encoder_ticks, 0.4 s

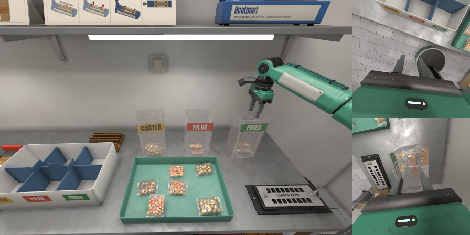R joints 94 57 -82 77 89 -102 -64, 656 -467 1076, 0 -1 -100, 99 -10 0, 48. L joints 135 102 -101 133 102 -113 35, 329 470 1125, 15 0 -99, 2 -100 0, 36. Torso joints 630. Base. Head -9 34. Camera 141 -13 1440, 81 -12 -57, -15 -99 0
3122,2691,1112,2921,3064,890,1322,48,3581,3206,900,3561,3211,765,2450,36,630,0,0,2048,1950,2439

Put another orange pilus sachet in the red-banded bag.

3143,2689,1120,3058,3104,864,1621,48,3582,3204,901,3559,3213,764,2451,36,629,0,0,2048,1950,2439
